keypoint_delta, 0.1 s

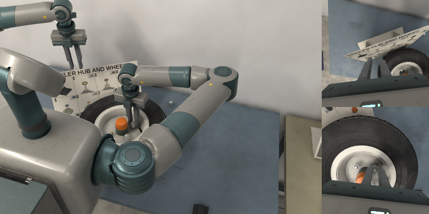R -113 927 808, 0 100 0, 95 0 -32, 18. L -364 763 986, 0 100 0, 100 0 6, 27. Base. Camera 1086, 0 72 69, 100 -1 0

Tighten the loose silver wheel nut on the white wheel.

R504500497524500503475500494 L500500500 B500500500
